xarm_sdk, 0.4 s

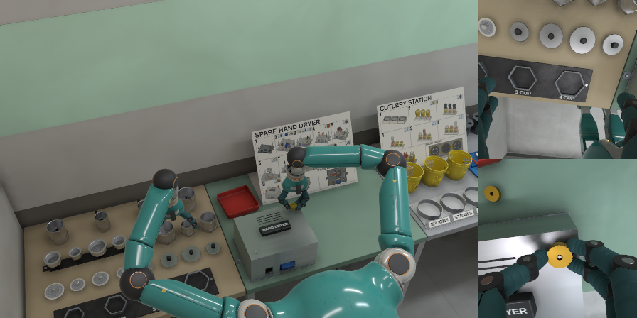R 502 -122 1000, 0 0 -100, -16 -99 0, 18, tips 0 -18 145, 12 18 146, -12 17 147. L 484 328 1085, 0 0 -100, 0 -100 0, 126, tips 0 75 145, 12 -74 147, -12 -74 147. Base. Camera -549 521 2346, 68 -28 -68, -39 -92 -1
right.set_servo_cartesian([502.0, -122.0, 1000.1, -179.9, 0.1, -9.4])
right.set_gripper_position(123)
right.move_thumb(0.0, -17.6, 145.3)
right.move_index(11.5, 18.1, 146.2)
right.move_middle(-11.5, 17.4, 146.9)
left.set_servo_cartesian([484.2, 327.8, 1085.3, 180.0, 0.0, 0.0])
left.set_gripper_position(850)
left.move_thumb(0.0, 75.1, 145.4)
left.move_index(11.5, -74.0, 146.6)
left.move_middle(-11.5, -74.0, 146.6)
base.move(0.0, 0.0, 0.0)

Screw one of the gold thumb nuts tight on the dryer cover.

right.set_servo_cartesian([501.0, -121.5, 1001.4, -179.8, 0.0, 33.8])
right.set_gripper_position(178)
right.move_thumb(0.0, -22.1, 145.5)
right.move_index(11.5, 21.9, 146.3)
right.move_middle(-11.5, 21.1, 147.0)
left.set_servo_cartesian([484.4, 327.8, 1085.2, 180.0, 0.0, 0.0])
